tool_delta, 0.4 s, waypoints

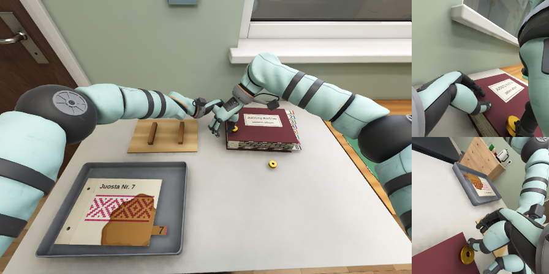R 62 379 344, 0 100 0, -92 0 -39, 27, tips 17 23 104, 18 63 105, 3 63 105. L 96 390 422, 81 50 -31, -36 1 -93, 6, tips 15 -26 104, 14 -52 105, 6 -37 61. Base. Head -2 31. Camera 454, 1 76 64, 100 -1 0

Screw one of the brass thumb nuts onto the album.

R490481502500500500505t490494500i500500500m500499500 L495500504500499499500t498500500i499499501m500500500 B501499500
